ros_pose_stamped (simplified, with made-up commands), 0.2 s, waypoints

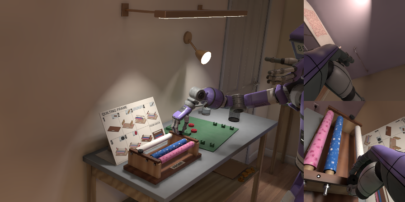R 608 -214 121, 0 0 -100, 91 42 -1, 20, tips 15 30 123, 23 65 124, 6 65 125, -10 40 63. L 407 300 589, 96 -27 -1, -26 -93 28, 96, tips 15 12 123, 21 -106 124, 4 -106 125, -13 -107 122. Base. Camera 917 1402 805, -9 -95 -30, -100 8 4
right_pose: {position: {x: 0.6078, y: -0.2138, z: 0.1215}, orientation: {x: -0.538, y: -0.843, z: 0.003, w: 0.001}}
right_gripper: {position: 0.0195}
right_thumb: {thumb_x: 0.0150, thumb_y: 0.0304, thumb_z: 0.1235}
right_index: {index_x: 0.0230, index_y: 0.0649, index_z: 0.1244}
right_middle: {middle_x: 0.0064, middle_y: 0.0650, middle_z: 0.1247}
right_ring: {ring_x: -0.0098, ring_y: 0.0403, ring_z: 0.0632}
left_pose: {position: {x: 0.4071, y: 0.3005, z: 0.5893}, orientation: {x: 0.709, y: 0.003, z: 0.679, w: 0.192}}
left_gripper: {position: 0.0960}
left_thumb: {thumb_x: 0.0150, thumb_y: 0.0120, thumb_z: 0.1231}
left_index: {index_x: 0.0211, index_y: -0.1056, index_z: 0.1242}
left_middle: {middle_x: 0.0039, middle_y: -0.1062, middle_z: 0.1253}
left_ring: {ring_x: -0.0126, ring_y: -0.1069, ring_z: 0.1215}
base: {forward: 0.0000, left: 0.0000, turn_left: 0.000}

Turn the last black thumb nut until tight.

right_pose: {position: {x: 0.6088, y: -0.2138, z: 0.1215}, orientation: {x: -0.741, y: -0.672, z: 0.003, w: 0.002}}
right_gripper: {position: 0.0045}
right_thumb: {thumb_x: 0.0160, thumb_y: 0.0409, thumb_z: 0.1206}
right_index: {index_x: 0.0225, index_y: 0.0612, index_z: 0.1240}
right_middle: {middle_x: 0.0063, middle_y: 0.0584, middle_z: 0.1229}
right_ring: {ring_x: -0.0098, ring_y: 0.0403, ring_z: 0.0602}
left_pose: {position: {x: 0.4072, y: 0.3011, z: 0.5897}, orientation: {x: 0.709, y: 0.003, z: 0.679, w: 0.192}}
